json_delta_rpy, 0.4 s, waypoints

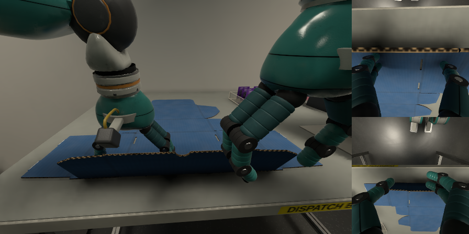R 325 -119 947, 7 -1 -100, -11 99 -1, 65, tips 0 -42 141, 12 41 142, -12 40 143. L 412 79 868, 10 -1 -99, 0 100 -1, 126, tips 0 72 145, 12 -71 146, -12 -70 147. Base. Head 0 25. Camera 199 0 1063, 91 0 -42, 0 -100 0

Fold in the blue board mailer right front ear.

{"right": {"position": {"x": 31.8, "y": -12.3, "z": -45.7}, "rotation": {"roll": 0.0, "pitch": 0.2, "yaw": 2.9}, "grip": 0.53, "thumb": {"thumb_x": 0.0, "thumb_y": -1.0, "thumb_z": 1.0}, "index": {"index_x": 0.0, "index_y": 1.0, "index_z": 1.0}, "middle": {"middle_x": 0.0, "middle_y": 1.0, "middle_z": 1.0}}, "left": {"position": {"x": -1.1, "y": 1.1, "z": -11.8}, "rotation": {"roll": 0.6, "pitch": 0.2, "yaw": 0.0}, "grip": 0.88, "thumb": {"thumb_x": 0.0, "thumb_y": -5.0, "thumb_z": 2.2}, "index": {"index_x": 0.0, "index_y": 2.6, "index_z": 1.0}, "middle": {"middle_x": 0.0, "middle_y": -0.1, "middle_z": -0.1}}, "head": {"pan": -0.1, "tilt": 0.0}}
